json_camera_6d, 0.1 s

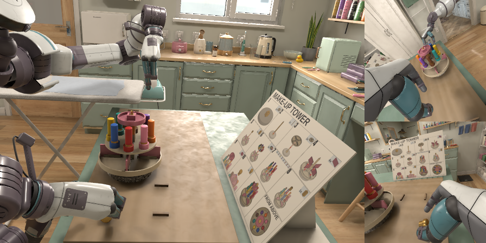R -182 191 641, -3 42 91, 100 10 -2, 25, tips 21 26 154, 22 90 155, 8 54 93. L -127 -145 1045, -7 92 40, -17 -40 90, 19, tips 21 -30 153, 22 -85 155, 9 -55 93. Camera 1343, 7 -92 -39
{"right": {"position": [-0.182, 0.191, 0.641], "rotation": [0.096, -0.901, 0.424, 0.995, 0.098, -0.017], "gripper": 0.025, "thumb": [0.021, 0.026, 0.154], "index": [0.022, 0.090, 0.155], "middle": [0.008, 0.054, 0.093]}, "left": {"position": [-0.127, -0.145, 1.045], "rotation": [-0.983, 0.002, -0.183, -0.168, -0.403, 0.900], "gripper": 0.019, "thumb": [0.021, -0.030, 0.153], "index": [0.022, -0.085, 0.155], "middle": [0.009, -0.055, 0.093]}}

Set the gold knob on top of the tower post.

{"right": {"position": [-0.180, 0.196, 0.644], "rotation": [0.070, -0.903, 0.424, 0.996, 0.084, 0.014], "gripper": 0.025, "thumb": [0.021, 0.026, 0.154], "index": [0.022, 0.089, 0.155], "middle": [0.008, 0.054, 0.093]}, "left": {"position": [-0.127, -0.145, 1.045], "rotation": [-0.983, 0.002, -0.183, -0.168, -0.403, 0.900], "gripper": 0.020, "thumb": [0.021, -0.031, 0.153], "index": [0.022, -0.086, 0.155], "middle": [0.009, -0.055, 0.093]}}
